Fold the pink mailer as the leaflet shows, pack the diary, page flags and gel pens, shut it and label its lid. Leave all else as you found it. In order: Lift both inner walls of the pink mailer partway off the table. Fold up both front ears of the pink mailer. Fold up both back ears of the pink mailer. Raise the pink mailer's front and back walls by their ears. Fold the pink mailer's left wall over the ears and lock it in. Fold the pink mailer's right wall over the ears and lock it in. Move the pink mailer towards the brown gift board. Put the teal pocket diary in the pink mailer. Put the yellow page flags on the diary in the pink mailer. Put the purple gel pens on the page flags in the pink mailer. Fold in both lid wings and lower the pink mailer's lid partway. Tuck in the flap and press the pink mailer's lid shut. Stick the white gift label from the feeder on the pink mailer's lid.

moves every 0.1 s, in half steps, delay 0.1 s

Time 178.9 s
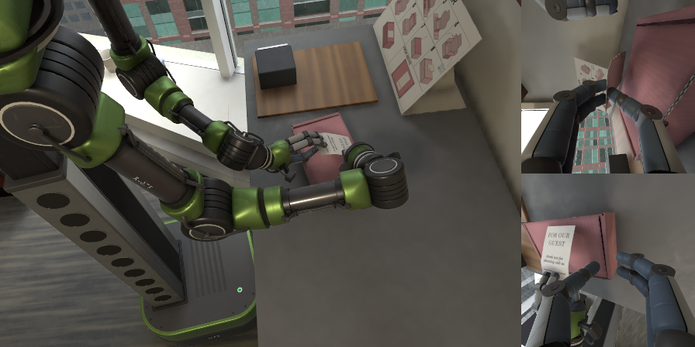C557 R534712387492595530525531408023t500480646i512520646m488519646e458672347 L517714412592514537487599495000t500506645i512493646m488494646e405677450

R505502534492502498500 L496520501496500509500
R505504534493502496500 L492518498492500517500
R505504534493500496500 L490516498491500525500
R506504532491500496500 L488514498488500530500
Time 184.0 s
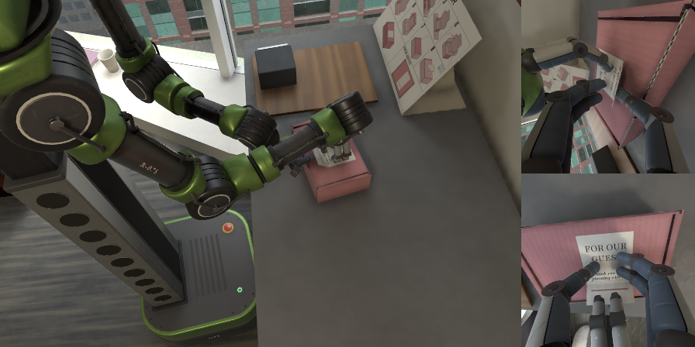C557 R528723414501600500526499403022t500480645i512519647m488519647e456671358 L516720411578553533451585480016t500518645i512485647m488485647e410676447

R506482501 Lt500497500
R517476506
R533478509t500501500i500501500m500499499
R541490511m500498499
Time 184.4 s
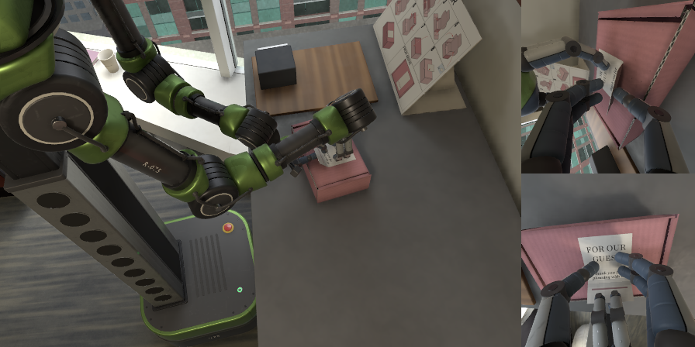C557 R531721415500600500526500403024t500479646i512518647m488521647e458670359 L516720411578553532451585480013t500516645i512485647m488485647e410676447

R537504510
R523518507
R509524504
R502524500
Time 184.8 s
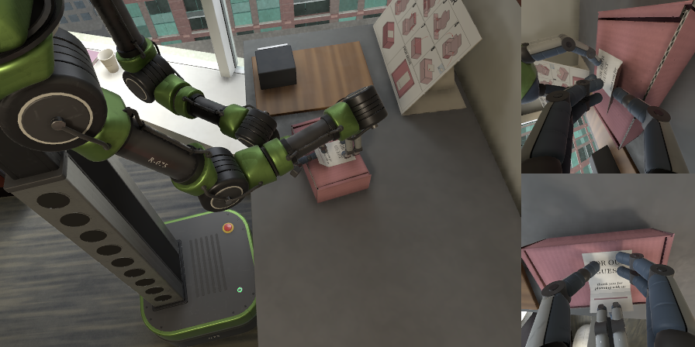C557 R536723416500600500526500403023t500480645i512519647m488520647e462668361 L516720411578553532451585480013t500515645i512485647m488485647e410676447

R500516500 Lt500501500
hold
hold
hold
